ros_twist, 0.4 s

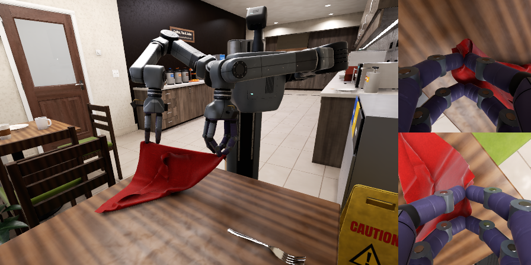R 286 -565 911, 16 -15 -98, -98 -9 -15, 0, tips 22 -7 176, 22 10 176, -22 7 176, -22 -5 176. L 471 -324 912, 11 -11 -99, 18 -98 13, 0, tips 22 7 177, 22 -10 177, -22 -7 177, -22 7 177. Camera 1090 -485 1194, -94 14 -32, 16 99 -4

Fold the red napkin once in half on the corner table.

right_twist: {linear: {x: -0.009, y: 0.013, z: 0.121}, angular: {x: -0.11, y: -0.12, z: -0.08}}
right_gripper: {position: 0.000}
right_thumb: {thumb_x: 0.000, thumb_y: 0.000, thumb_z: 0.000}
right_index: {index_x: 0.000, index_y: 0.000, index_z: 0.000}
right_middle: {middle_x: 0.000, middle_y: 0.000, middle_z: 0.000}
right_ring: {ring_x: 0.000, ring_y: 0.000, ring_z: 0.000}
left_twist: {linear: {x: 0.010, y: 0.000, z: 0.123}, angular: {x: -0.12, y: -0.13, z: -0.08}}
left_gripper: {position: 0.000}
left_thumb: {thumb_x: 0.000, thumb_y: 0.000, thumb_z: 0.000}
left_index: {index_x: 0.000, index_y: 0.000, index_z: 0.000}
left_middle: {middle_x: 0.000, middle_y: -0.001, middle_z: -0.002}
left_ring: {ring_x: 0.000, ring_y: 0.001, ring_z: -0.002}
